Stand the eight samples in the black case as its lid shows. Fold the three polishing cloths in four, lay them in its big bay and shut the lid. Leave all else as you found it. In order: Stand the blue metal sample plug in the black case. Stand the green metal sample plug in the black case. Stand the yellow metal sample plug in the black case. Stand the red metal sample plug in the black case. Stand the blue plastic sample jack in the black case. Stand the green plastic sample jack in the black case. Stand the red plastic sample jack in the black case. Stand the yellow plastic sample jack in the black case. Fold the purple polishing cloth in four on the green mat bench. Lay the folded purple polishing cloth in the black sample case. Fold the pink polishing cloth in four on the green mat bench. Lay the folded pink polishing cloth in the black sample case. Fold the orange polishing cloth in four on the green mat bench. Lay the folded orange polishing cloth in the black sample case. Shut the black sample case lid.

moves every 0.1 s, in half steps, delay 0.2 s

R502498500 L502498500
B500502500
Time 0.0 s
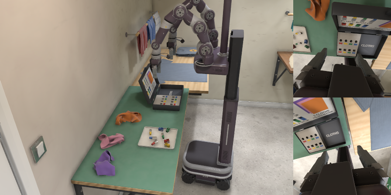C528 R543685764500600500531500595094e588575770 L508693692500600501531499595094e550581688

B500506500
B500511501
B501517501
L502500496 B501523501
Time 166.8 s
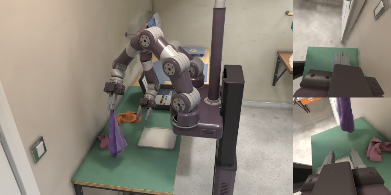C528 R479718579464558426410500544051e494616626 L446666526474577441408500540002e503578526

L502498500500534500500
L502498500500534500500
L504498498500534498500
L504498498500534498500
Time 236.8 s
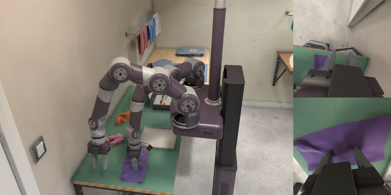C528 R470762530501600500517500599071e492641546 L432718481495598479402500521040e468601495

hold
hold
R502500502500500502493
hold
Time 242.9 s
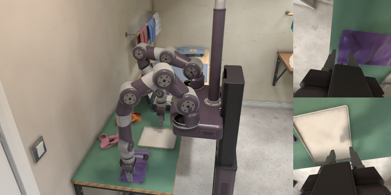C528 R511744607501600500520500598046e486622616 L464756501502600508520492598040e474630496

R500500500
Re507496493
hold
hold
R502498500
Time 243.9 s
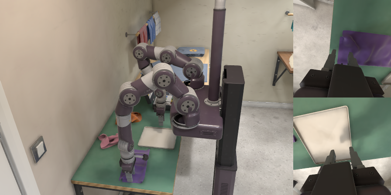C528 R510744607501600500520500598046e486622615 L464758501502600508520492598040e474633496

L502516502
hold
hold
hold
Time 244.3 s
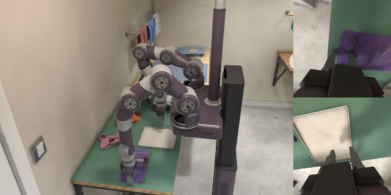C528 R510744607501600500520500598046e486622615 L465763501501600508519492598040e475637497

L504504502502500500495
L505504505502500500490
L503502508
L503502510502500500492
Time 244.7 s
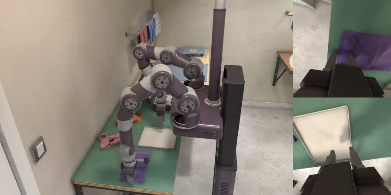C528 R510744607501600500520500598046e486622615 L465763501501600508519492598030e475637497

L503502510
L503502510502500500495
L503502510
L503502510
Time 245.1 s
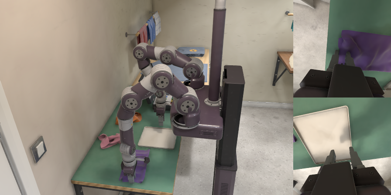C528 R510744607501600500520500598046e486622615 L465763503501600507519492598018e476637498

hold
hold
hold
L502482502498500500509
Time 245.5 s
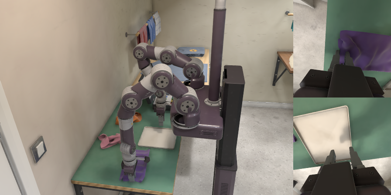C528 R510744607501600500520500598046e486622615 L465763504501600507519492598019e476637499

L502466504496500500535
L501472510494500501500
L506494517492500501500
L506508513
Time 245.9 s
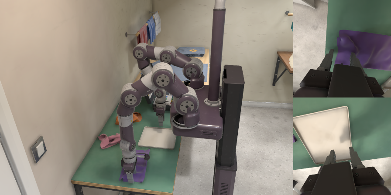C528 R510744607501600500520500598046e486622615 L465758505501600505519495598054e475633501

L505512505
L502508500
hold
hold
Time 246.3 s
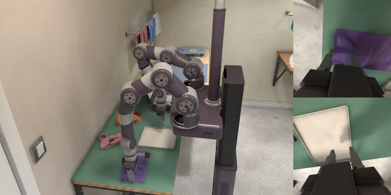C528 R510744607501600500520500598046e486622615 L466761507501600502519498598054e475634504

hold
L502504496
L501510492
L501512494
L502510496
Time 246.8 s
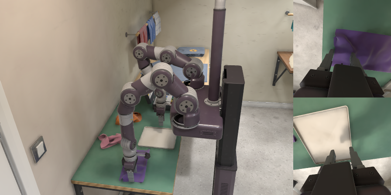C528 R510744607501600500520500598046e486622615 L466761506501600502519498598054e475636503

L500506498
hold
hold
hold
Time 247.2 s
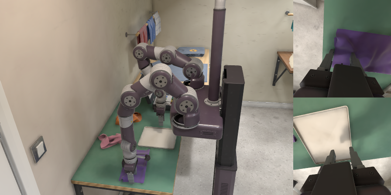C528 R510744607500600500520500598046e486622615 L466763505501600502519498598054e475637503

L502502502500500500490
L503502506502500500490
L503502508502500500494
L503502510502500500490
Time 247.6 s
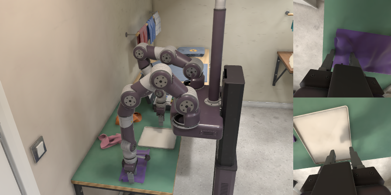C528 R510744607501600500520500598046e486622615 L466763506501600502519498598043e475637503

L503502512502502500492
L505502511502502500490
L505502509
L505502507502500500500
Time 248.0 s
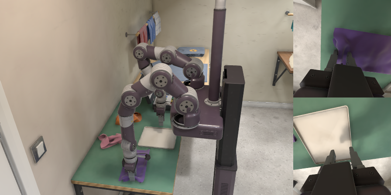C528 R510744607501600500520500598046e486622615 L466763507501600503519496598024e476637504

L503502506
hold
hold
L502502502500500500503
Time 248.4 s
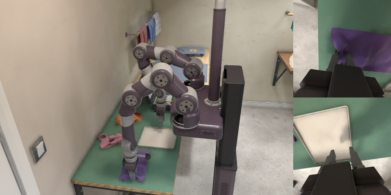C528 R510744607501600500520500598046e486622615 L466763508500600504519496598024e476637505

L502502502500500500490
L502502504500500500490
L505502507502500500492
L505502509
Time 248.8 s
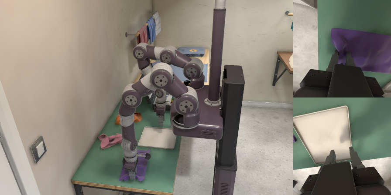C528 R510744607501600500520500598046e486622615 L466763509500600504519496598015e476637505

L505502509500500500493
L505502511
L503502512
L503502508502500500495
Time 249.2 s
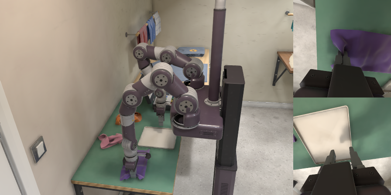C528 R510744607501600500520500598046e486622615 L467763510500600504519496598006e477637507

hold
hold
L502502500500500500500
hold
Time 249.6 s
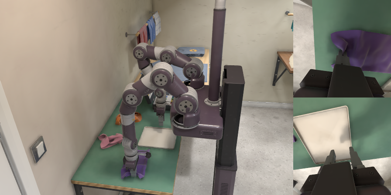C528 R510744607501600500520500598046e486622615 L467763511501600504519496598003e477637507

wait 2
L502492502498500500500
L503478506496500500500
L501466510494500501500
L504458514492500501500
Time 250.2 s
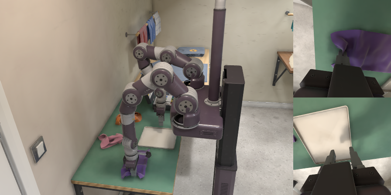C528 R510744607501600500520500598046e486622615 L467761512500600503519497598003e477635508

L504456518490500503500
L505458524488500503500
L503458528488500501500
L506460530488500501500
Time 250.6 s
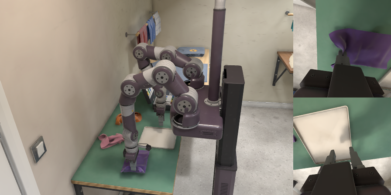C528 R510744607501600500520500598046e486622615 L467752515498600496519504598003e476626515

L505468528488500501500
L504478520490500501500
L505488509
hold
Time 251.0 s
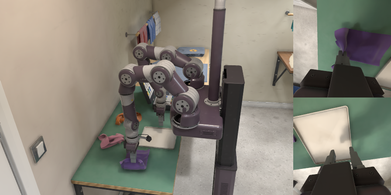C528 R510744607501600500520500598046e486622615 L468745521497599488519512597003e474619526

hold
hold
hold
hold
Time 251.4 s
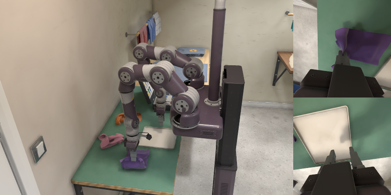C528 R510744607501600500520500598046e486622615 L468745521498599488519513597003e474619527

hold
L504500498
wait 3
L503496512496500500500
L507494527492500503500
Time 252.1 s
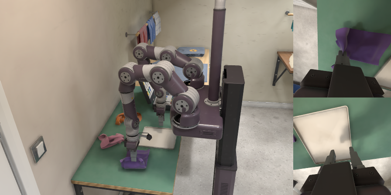C528 R510744607501600500520500598046e486622615 L468745521498599488519513597003e474619526

L509494541488498503500
L508496549486498504500
L508502553484500504500
L508508551484500504500
